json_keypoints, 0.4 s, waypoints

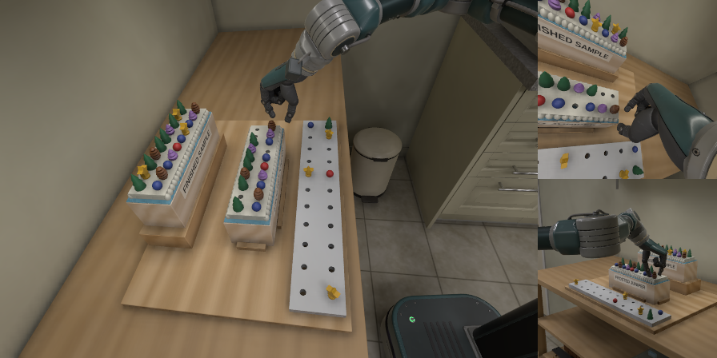R 555 -381 142, 1 0 -100, 84 -54 1, 15, tips 15 26 124, 15 68 126, 6 44 69, -10 42 61, -22 40 56. Camera 549 145 518, 7 -66 -75, -100 1 -10
{"arm": {"points": [553.6, -380.7, 261.7, 539.9, -372.0, 141.5, 569.3, -390.6, 141.8], "thumb": [15.4, 26.0, 124.2], "index": [15.2, 67.5, 125.9], "middle": [6.4, 44.1, 69.1], "ring": [-9.6, 41.6, 60.8], "little": [-21.7, 39.9, 56.1]}}

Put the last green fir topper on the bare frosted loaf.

{"arm": {"points": [421.0, -462.1, 200.3, 407.3, -452.6, 80.2, 436.7, -472.4, 80.5], "thumb": [15.5, 25.8, 124.2], "index": [15.3, 67.9, 124.9], "middle": [6.5, 43.3, 74.0], "ring": [-10.3, 40.5, 65.1], "little": [-20.7, 39.0, 58.9]}}
